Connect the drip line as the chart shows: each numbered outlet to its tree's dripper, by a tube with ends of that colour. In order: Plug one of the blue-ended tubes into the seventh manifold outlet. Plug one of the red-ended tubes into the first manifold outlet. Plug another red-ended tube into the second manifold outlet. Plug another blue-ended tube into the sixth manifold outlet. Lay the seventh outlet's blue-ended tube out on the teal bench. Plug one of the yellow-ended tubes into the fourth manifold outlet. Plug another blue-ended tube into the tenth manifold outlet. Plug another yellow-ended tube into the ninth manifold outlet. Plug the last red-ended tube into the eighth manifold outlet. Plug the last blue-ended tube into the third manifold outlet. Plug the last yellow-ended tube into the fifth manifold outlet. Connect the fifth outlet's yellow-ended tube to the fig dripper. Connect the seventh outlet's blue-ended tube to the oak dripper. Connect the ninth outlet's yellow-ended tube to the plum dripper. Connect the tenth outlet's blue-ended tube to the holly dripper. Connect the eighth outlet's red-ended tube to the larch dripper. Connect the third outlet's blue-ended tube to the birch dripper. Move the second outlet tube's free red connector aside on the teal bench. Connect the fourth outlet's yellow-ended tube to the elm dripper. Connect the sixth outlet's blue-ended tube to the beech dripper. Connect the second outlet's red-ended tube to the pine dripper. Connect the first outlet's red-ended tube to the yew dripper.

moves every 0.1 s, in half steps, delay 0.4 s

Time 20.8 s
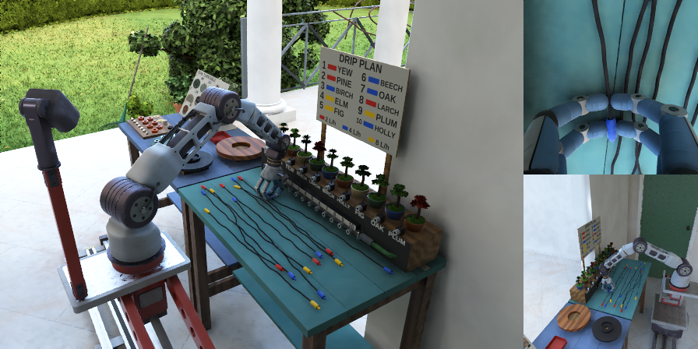C527 R506728643484598488424480439001t518491631i518508631m482514631r482488630e465611594

Rt500511491i500481486m500482489r500518489
Rt500516488i500476480m500477484r500523484
R499504498m500478485
R500498500r500522485
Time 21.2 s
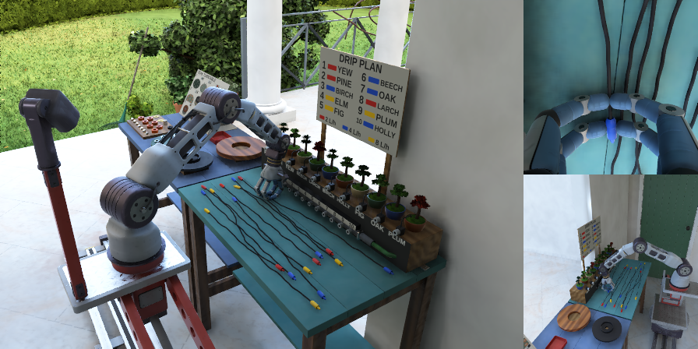C527 R506728643484598487424480439000t518492631i518507632m482514630r482487630e465611594

R503486500i500476481
R505468504500506500500r500523485
R509454506502514499500
R506456505502522496500
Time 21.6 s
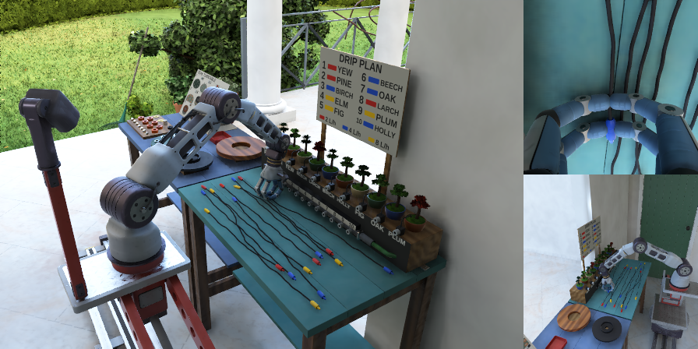C527 R506728643484598488424480439000t518493630i518506631m482511629r482489630e465611594

R504470502504530495500r500523484
R501484502502534493500
R502488499504536492500
R500490500504536492500
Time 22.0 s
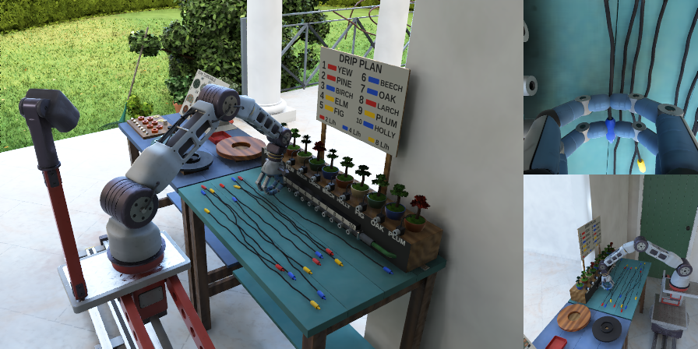C527 R508721644484598489419481444000t518493630i518506631m482511629r482489630e464608593

R500486500504536492500
R500490503502536493500
R500488500501536492500
R500488500501536492500
